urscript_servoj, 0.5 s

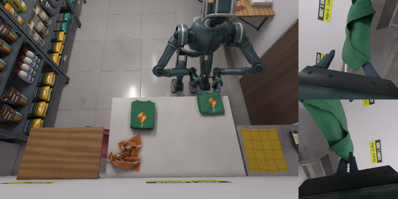R joints 59 35 -107 127 -41 -89 10, 448 -67 14, 99 17 -1, 1 1 100, 7. L joints 68 35 -117 126 -39 -93 18, 449 78 6, 99 -17 0, 0 0 -100, 80. Torso joints 267. Base. Camera 1002 -456 1182, -40 -1 -92, 1 100 -2
servoj([1.0369, 0.6194, -1.8662, 2.2092, -0.7171, -1.5546, 0.1759]) # right
rq_move(238) # right
servoj([1.1796, 0.6032, -2.0473, 2.1999, -0.6860, -1.6252, 0.3210]) # left
rq_move(69) # left
set_torso([0.267])
set_base([0.000, 0.000, 0.0000])

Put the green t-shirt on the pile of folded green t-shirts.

servoj([1.0367, 0.6193, -1.8665, 2.2086, -0.7185, -1.5548, 0.1765]) # right
rq_move(243) # right
servoj([1.1943, 0.6113, -2.0316, 2.2272, -0.6671, -1.6270, 0.2996]) # left
